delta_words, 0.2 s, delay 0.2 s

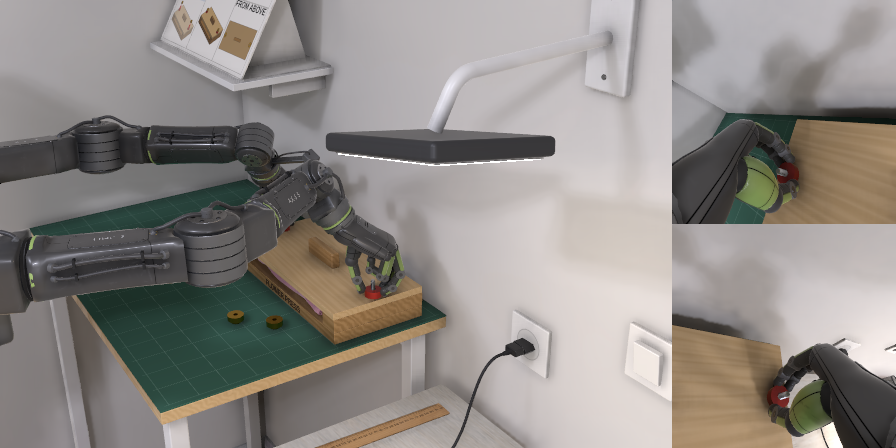R 43 726 1384, -1 100 1, 100 1 1, 22, tips 15 27 124, 24 63 126, 6 65 125, -10 43 56, -22 42 51. L -124 727 1670, -1 100 0, -25 -1 -97, 21, tips 15 -28 124, 24 -62 126, 6 -66 126, -10 -43 56, -22 -42 51. Base. Camera 805, -1 40 92, 100 3 0

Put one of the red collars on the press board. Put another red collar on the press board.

R left 1 down 1 open 14t500494500i500509499m500507500r500498504l501497503 L left 1 open 16t500508500i500490500m500493499r500503503l501502505 B500500500
